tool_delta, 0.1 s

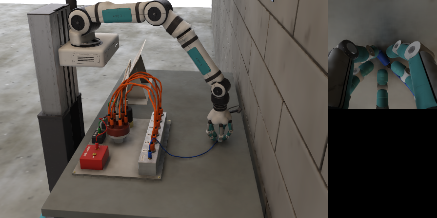R 255 816 1445, 5 100 8, -57 10 -82, 30, tips 0 -23 146, 22 -7 147, 13 18 146, -13 19 147, -21 -7 146. Base. Camera 832, 0 42 91, 100 0 0

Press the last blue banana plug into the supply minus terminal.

R500501508500500500499t500501500i500500500m500500500r500500499l500500500 B500500500
